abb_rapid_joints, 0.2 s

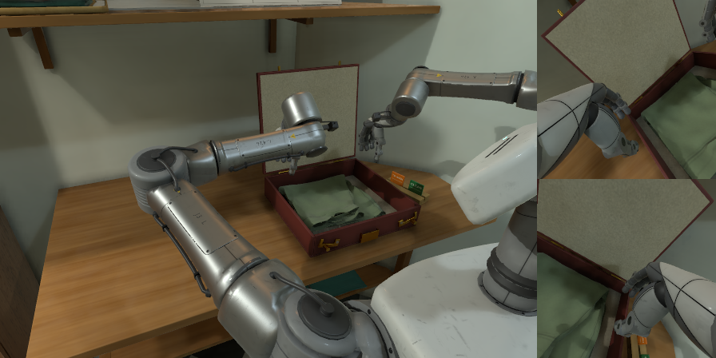R joints 109 67 -101 88 -93 56 -130, 708 -229 181, 1 0 -100, 100 -4 1, 55, tips 13 15 134, 25 87 136, 6 86 136, -11 86 131. L joints 89 47 -69 112 60 -85 80, 679 50 192, 5 0 -100, -100 7 -5, 53, tips 13 -16 134, 25 -86 136, 7 -85 136, -12 -86 131. Torso joints 546. Base. Camera -123 355 659, 82 -25 -52, -28 -96 1
T_ROB_R: MoveAbsJ [108.8,66.8,-100.5,88.2,-92.7,56.2,-130.1], vmax, fine, tool0;
T_ROB_R: g_MoveTo 55.4;
T_ROB_R: Set_thumb [12.7,15.1,134.4];
T_ROB_R: Set_index [25.2,87.3,136.0];
T_ROB_R: Set_middle [6.4,86.1,135.7];
T_ROB_R: Set_ring [-11.4,85.7,131.3];
T_ROB_L: MoveAbsJ [89.5,47.3,-68.7,112.1,60.1,-85.3,80.2], vmax, fine, tool0;
T_ROB_L: g_MoveTo 52.7;
T_ROB_L: Set_thumb [13.0,-16.4,134.1];
T_ROB_L: Set_index [24.6,-85.7,135.6];
T_ROB_L: Set_middle [7.0,-85.0,135.8];
T_ROB_L: Set_ring [-11.7,-85.9,131.4];
Set_torso [546.3];
Set_base [0.0,0.0,0.0];

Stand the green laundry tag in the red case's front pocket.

T_ROB_R: g_MoveTo 90.3;
T_ROB_R: Set_thumb [9.7,-5.9,134.4];
T_ROB_R: Set_index [25.2,107.3,136.0];
T_ROB_R: Set_middle [6.4,105.1,135.7];
T_ROB_R: Set_ring [-12.4,48.7,103.3];
T_ROB_L: g_MoveTo 52.9;
T_ROB_L: Set_thumb [13.2,-16.2,134.1];
T_ROB_L: Set_index [24.6,-85.9,135.6];
T_ROB_L: Set_middle [7.0,-85.1,135.8];
T_ROB_L: Set_ring [-11.7,-85.5,131.5];
